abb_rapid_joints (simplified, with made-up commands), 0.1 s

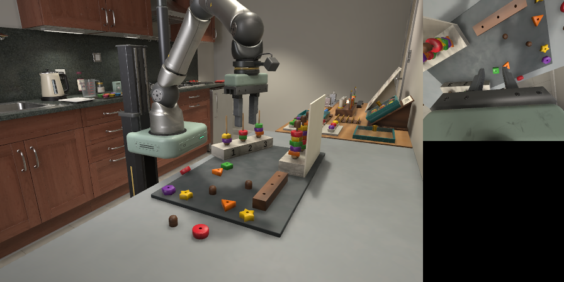R joints -2 29 -41 94 21 65 -21, 502 -247 165, 0 0 -100, -40 -91 0, 40. Torso joints 501. Base. Camera 761 -892 314, -47 84 -28, 87 49 -2
MoveAbsJ [-2.0,29.1,-41.1,93.9,20.6,65.1,-20.7], v10, fine, tool0;
g_MoveTo 40.2;
Set_torso [501.0];
Set_base [0.0,0.0,0.0];

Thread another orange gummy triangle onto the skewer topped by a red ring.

MoveAbsJ [4.4,35.3,-40.4,88.6,24.5,65.3,-19.7], v400, fine, tool0;
